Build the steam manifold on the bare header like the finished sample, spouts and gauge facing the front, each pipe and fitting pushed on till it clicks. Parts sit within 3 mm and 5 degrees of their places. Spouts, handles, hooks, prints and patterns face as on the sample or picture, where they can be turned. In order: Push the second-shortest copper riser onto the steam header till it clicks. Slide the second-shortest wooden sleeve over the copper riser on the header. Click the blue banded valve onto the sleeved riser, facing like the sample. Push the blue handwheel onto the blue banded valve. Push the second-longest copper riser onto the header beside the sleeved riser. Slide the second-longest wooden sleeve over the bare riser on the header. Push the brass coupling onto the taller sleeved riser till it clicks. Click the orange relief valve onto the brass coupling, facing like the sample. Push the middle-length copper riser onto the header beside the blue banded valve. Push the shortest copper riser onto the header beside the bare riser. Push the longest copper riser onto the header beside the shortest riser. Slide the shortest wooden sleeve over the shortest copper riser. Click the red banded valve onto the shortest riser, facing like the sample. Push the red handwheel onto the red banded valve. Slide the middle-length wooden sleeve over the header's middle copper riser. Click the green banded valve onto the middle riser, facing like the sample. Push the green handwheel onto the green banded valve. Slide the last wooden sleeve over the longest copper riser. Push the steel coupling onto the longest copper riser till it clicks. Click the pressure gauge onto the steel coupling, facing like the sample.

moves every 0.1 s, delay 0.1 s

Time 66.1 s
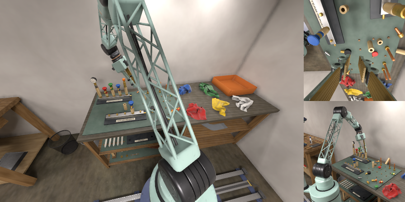C542 R461623451543590494510502599028e472481371 E455541

R524510547504499520500
R524512547504499520500
R524515546504500518500
R523517545504500516500
R522520543503499512500
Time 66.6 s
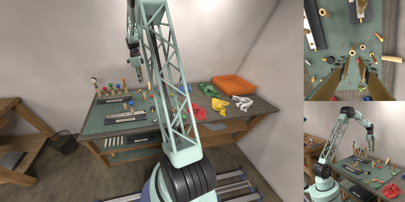C542 R473629475511599497509502600029e493483381 E455541

R521521540
R518523535502500503500
R515524529
R512522522
R507520515
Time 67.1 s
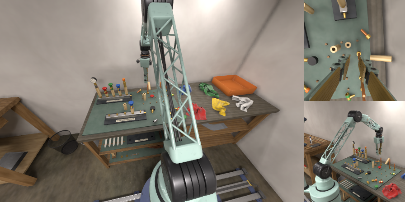C542 R483638493500600498509502600028e503495396 E455541

R504517508
R503512504
R501507501
R500504500
hold
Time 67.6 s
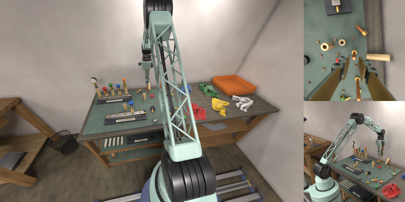C542 R486647499500600499509501600029e504500400 E455541

hold
hold
R500504500
R500510500
R500519500
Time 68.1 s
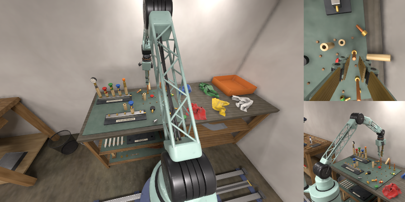C542 R486648499500600500509500600029e504500401 E455541

R500526499
R500534499501500500500
R500538500
R500538500
R500533500
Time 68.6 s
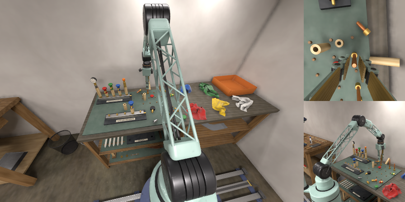C542 R486664499500600500509500600029e503507406 E455541

R500525500
R500520501
R500514500
R500510500
hold
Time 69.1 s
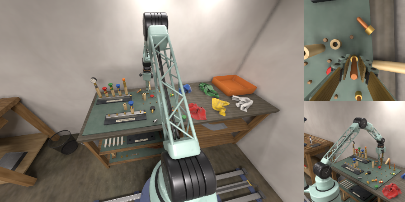C542 R486676499500600500509500600028e502514410 E455541

hold
hold
R500500500500500500471
hold
hold
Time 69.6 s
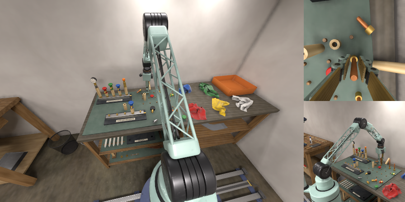C542 R486677499500600500509500600026e502515411 E455541

hold
hold
hold
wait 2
R500495500
R500490500
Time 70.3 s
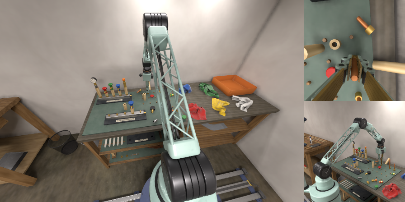C542 R486677499500600500509500600013e502515411 E455541

R500481500
R499474499
R496464497
R493456495
R489454488
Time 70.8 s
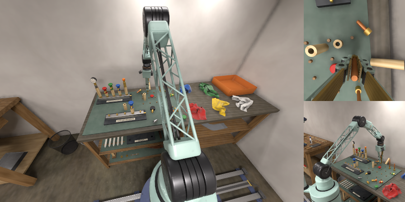C542 R485666498499600501509499600013e502508406 E455541

R486456480
R484462469
R484468461
R486476455
R488481452
